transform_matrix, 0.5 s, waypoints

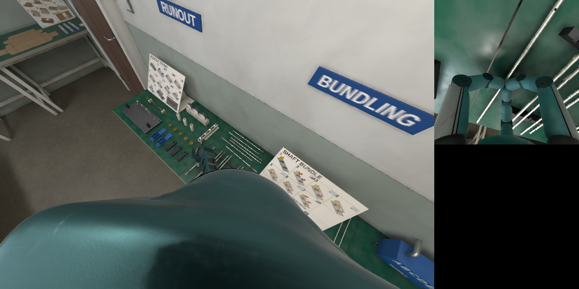R 419 219 787, 0 0 -100, -47 -88 0, 3, tips 0 -14 136, 6 4 137, -7 4 137. Base. Camera 93 18 1714, 46 13 -88, 27 -96 0
matrix: 0.884 -0.468 0.000 0.419 -0.468 -0.884 0.000 0.219 0.000 0.000 -1.000 0.787; gripper: 0.003; thumb: 0.000 -0.014 0.136; index: 0.006 0.004 0.137; middle: -0.007 0.004 0.137
base: 0.000 0.000 0.000

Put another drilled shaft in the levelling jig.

matrix: 0.944 -0.330 -0.014 0.435 -0.331 -0.943 -0.037 0.144 -0.001 0.040 -0.999 0.850; gripper: 0.001; thumb: 0.000 -0.006 0.131; index: -0.005 -0.002 0.128; middle: 0.002 -0.001 0.129
